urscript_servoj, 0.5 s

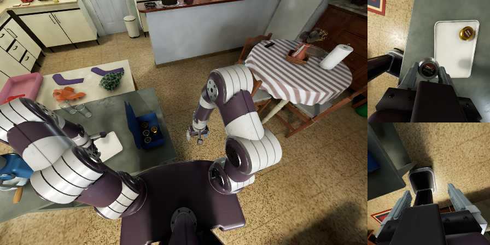R joints -9 8 44 116 0 13 10, 318 -146 169, 0 0 -100, 0 -100 0, 94. L joints 40 19 39 96 -25 25 89, 312 451 173, -9 16 -98, 96 28 -4, 53. Torso joints 799. Base. Camera 10 -10 860, 52 -9 -85, -17 -99 0
servoj([-0.1614, 0.1344, 0.7715, 2.0171, -0.0044, 0.2205, 0.1659]) # right
rq_move(0) # right
servoj([0.6956, 0.3391, 0.6876, 1.6788, -0.4399, 0.4389, 1.5600]) # left
rq_move(112) # left
set_torso([0.799])
set_base([0.000, 0.000, 0.0000])

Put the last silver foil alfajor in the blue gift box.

servoj([-0.1607, 0.1342, 0.7717, 2.0171, -0.0010, 0.2195, 0.1617]) # right
servoj([0.4315, 0.0143, 0.6766, 1.9702, -0.3454, 0.5729, 1.6667]) # left
rq_move(122) # left
set_base([0.000, 0.000, -0.0002])
